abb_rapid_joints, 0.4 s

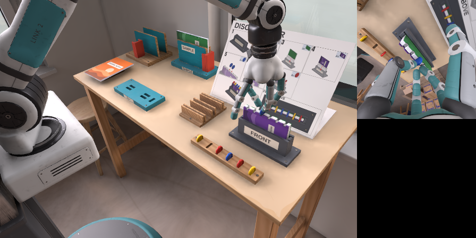R joints 25 34 87 -6 56 64, 603 -275 951, 0 -9 -100, 6 -99 9, 11, tips 0 -12 144, 92 -30 144, 8 12 147, -8 12 147, -92 -30 144. Torso joints 642. Camera 70 -624 1395, 44 65 -61, 78 -62 -10
MoveAbsJ [25.0,34.1,87.2,-5.5,56.4,64.2], vmax, fine, tool0;
g_MoveTo 11.1;
Set_thumb [0.0,-12.1,144.4];
Set_index [91.8,-29.6,143.5];
Set_middle [8.1,11.7,146.9];
Set_ring [-8.2,11.8,146.9];
Set_little [-91.8,-29.6,143.7];
Set_torso [641.5];

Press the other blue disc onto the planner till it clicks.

MoveAbsJ [32.1,21.1,108.3,5.1,42.4,50.7], vmax, fine, tool0;
g_MoveTo 18.4;
Set_thumb [0.0,-16.9,146.3];
Set_index [110.4,-35.4,131.2];
Set_middle [10.6,13.9,147.3];
Set_ring [-9.6,14.0,147.3];
Set_little [-110.8,-36.0,130.7];
